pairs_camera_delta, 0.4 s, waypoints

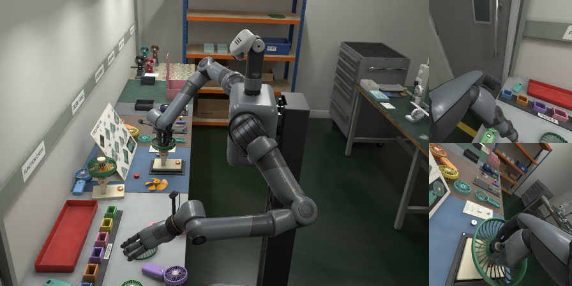R -271 5 2190, -4 90 44, 39 -39 84, 33, tips 18 21 124, 26 71 125, 6 70 125, -14 43 56. L -239 321 1350, -46 46 76, 74 -28 61, 96, tips 17 13 122, 29 -106 123, 6 -107 125, -18 -107 121. Base. Camera 1128, 4 -90 -44

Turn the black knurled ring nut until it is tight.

R: position x=-1 y=+1 z=+0 rotation rx=+0.7 ry=-14.9 rz=-7.4 grip=+6 thumb thumb_x=+0 thumb_y=-4 thumb_z=+0 index index_x=+0 index_y=+3 index_z=+0 middle middle_x=+0 middle_y=+3 middle_z=+0 ring ring_x=+0 ring_y=+0 ring_z=+0 | L: position x=+0 y=+0 z=+0 | base forward=+0 left=+0 turn_left=+0.0
